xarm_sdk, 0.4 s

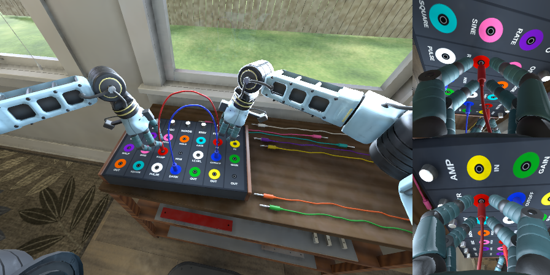R 531 23 116, 0 27 -96, -100 0 0, 18, tips 19 -17 131, 19 18 131, -19 15 133, -19 -14 133. L 451 244 117, 7 -25 -97, 96 27 0, 20, tips 19 18 131, 19 -18 131, -19 -11 130, -19 15 131. Base. Camera 132 15 536, 66 12 -75, 18 -98 0
right.set_servo_cartesian([531.4, 22.8, 115.5, -179.9, 15.4, -89.8])
right.set_gripper_position(140)
right.move_thumb(18.6, -17.0, 130.9)
right.move_index(18.6, 17.6, 131.0)
right.move_middle(-18.6, 15.2, 132.6)
right.move_ring(-18.6, -14.2, 133.2)
left.set_servo_cartesian([451.0, 244.0, 116.7, 180.0, 15.1, 105.4])
left.set_gripper_position(154)
left.move_thumb(18.6, 18.2, 131.3)
left.move_index(18.6, -18.2, 131.2)
left.move_middle(-18.6, -10.8, 130.0)
left.move_ring(-18.6, 15.4, 131.3)
base.move(0.0, 0.0, 0.0)

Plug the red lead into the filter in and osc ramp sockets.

right.set_servo_cartesian([531.4, 23.6, 116.0, -179.9, 15.0, -89.8])
right.set_gripper_position(94)
right.move_thumb(18.6, -12.0, 130.9)
right.move_index(18.6, 12.6, 131.0)
right.move_middle(-18.6, 11.2, 131.0)
right.move_ring(-18.6, -8.7, 131.4)
left.set_servo_cartesian([451.1, 244.0, 116.7, 180.0, 15.1, 105.4])
left.set_gripper_position(103)
left.move_thumb(18.6, 12.2, 131.3)
left.move_index(18.6, -13.2, 131.2)
left.move_middle(-18.6, -10.8, 131.6)
left.move_ring(-18.6, 11.5, 131.4)
base.move(-0.1, -0.1, 0.0)
